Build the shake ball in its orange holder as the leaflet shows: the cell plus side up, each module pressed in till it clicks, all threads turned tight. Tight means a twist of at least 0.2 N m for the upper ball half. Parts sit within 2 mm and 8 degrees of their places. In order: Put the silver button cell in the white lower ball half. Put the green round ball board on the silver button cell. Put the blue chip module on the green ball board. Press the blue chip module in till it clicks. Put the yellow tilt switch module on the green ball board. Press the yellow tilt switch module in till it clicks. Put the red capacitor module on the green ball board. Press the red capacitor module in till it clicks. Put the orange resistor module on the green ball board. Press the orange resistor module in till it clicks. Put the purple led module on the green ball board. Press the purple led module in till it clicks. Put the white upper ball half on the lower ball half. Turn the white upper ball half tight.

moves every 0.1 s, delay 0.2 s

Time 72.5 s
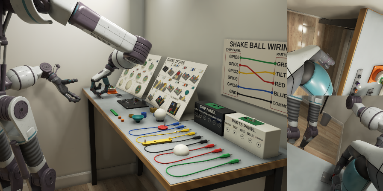C513 R430599677501600500403501477000t524545633i527569636m509554583e494523585 L385598699594511467502403474119t522514652i530370654m506370654e269576615

R507485514501533501500m500501498
R507489515501536500500
R508494515501537500500
R508496516501537501500
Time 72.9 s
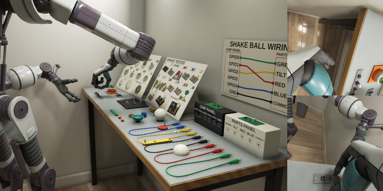C513 R433591683501600499404501528000t524545633i527569636m509555579e498519577 L386599699594511467502403474119t522514652i530370654m506370654e269576615

R507498516501537501500
R507500515501537500500
R507500515502536500500
R507500515502535500500
